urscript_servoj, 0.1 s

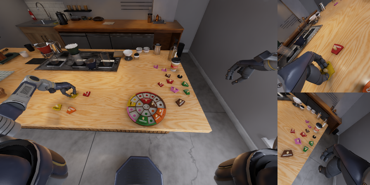R joints 70 75 -40 86 65 -99 -2, 484 -462 1221, 0 0 -100, 100 0 0, 20, tips 15 29 124, 24 64 125, 6 64 125, -10 40 66, -21 39 60. L joints 64 77 -87 34 114 -62 -66, 558 546 977, 0 0 -100, -90 43 0, 21, tips 15 -29 125, 24 -65 125, 7 -65 125, -10 -40 66, -22 -39 59. Torso joints 680. Base. Camera 111 3 1538, 65 2 -76, 3 -100 0
servoj([1.2273, 1.3088, -0.6986, 1.4935, 1.1366, -1.7253, -0.0410]) # right
rq_move(201) # right
set_thumb([0.015, 0.029, 0.124]) # right
set_index([0.024, 0.064, 0.125]) # right
set_middle([0.006, 0.064, 0.125]) # right
set_ring([-0.010, 0.040, 0.066]) # right
set_little([-0.021, 0.039, 0.060]) # right
servoj([1.1118, 1.3393, -1.5211, 0.5908, 1.9947, -1.0795, -1.1546]) # left
rq_move(199) # left
set_thumb([0.015, -0.029, 0.125]) # left
set_index([0.024, -0.065, 0.125]) # left
set_middle([0.007, -0.065, 0.125]) # left
set_ring([-0.010, -0.040, 0.066]) # left
set_little([-0.022, -0.039, 0.059]) # left
set_torso([0.680])
set_base([0.000, 0.000, 0.0000])

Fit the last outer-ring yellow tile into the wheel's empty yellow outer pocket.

rq_move(202) # right
set_ring([-0.010, 0.041, 0.066]) # right
servoj([1.1106, 1.3389, -1.5203, 0.5883, 1.9949, -1.0802, -1.1562]) # left
rq_move(204) # left
set_thumb([0.015, -0.032, 0.125]) # left
set_index([0.024, -0.063, 0.125]) # left
set_middle([0.007, -0.063, 0.125]) # left
set_little([-0.021, -0.039, 0.059]) # left
set_base([0.000, 0.000, 0.0001])
